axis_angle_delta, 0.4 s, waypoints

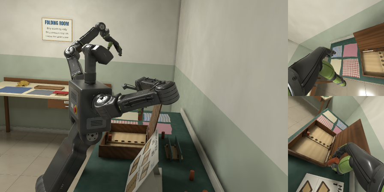R 315 -57 334, 0 0 -100, 58 81 0, 17, tips 15 30 124, 24 62 125, 6 64 125, -10 43 56, -22 42 51. L 345 477 635, 0 0 -100, -100 0 0, 96, tips 15 12 123, 21 -106 124, 4 -106 125, -13 -107 122, -28 -104 102. Base. Camera -382 -1327 777, 48 85 -23, 88 -48 6

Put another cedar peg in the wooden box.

right position: 5.3 10.3 -8.9; rotation: -0.09 -0.13 0.99 3.1; gripper: 0.3; thumb: 0.3 2.5 -0.9; index: -0.2 -1.2 -0.5; middle: 0.0 -1.1 -0.5; ring: 0.0 0.0 0.0; little: 0.1 0.0 0.0
left position: 0.0 0.0 0.0; rotation: 1.00 0.06 -0.03 0.1
base: 0.0 0.0 0.0
